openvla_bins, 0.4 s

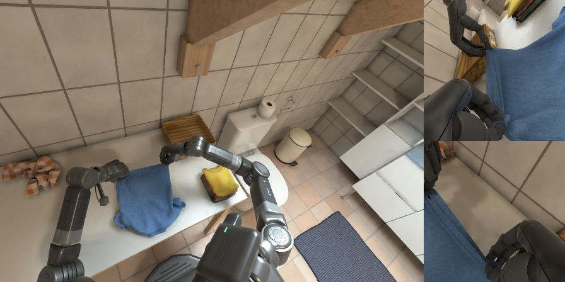R -222 105 1004, -37 72 59, -77 -60 24, 0, tips 16 43 122, 21 56 125, 4 55 124, -12 52 122, -27 54 110. L -397 161 909, -29 38 88, -77 45 -46, 0, tips 15 -41 123, 20 -56 125, 4 -54 125, -12 -50 122, -27 -52 110. Base. Camera 994, 23 -60 -76

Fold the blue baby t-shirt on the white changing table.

112 126 156 127 132 122 1 128 128 128 128 128 128 128 128 128 128 128 128 128 128 128 111 126 157 131 119 124 0 128 128 128 128 128 128 128 128 128 128 128 128 128 128 128 128 128 128
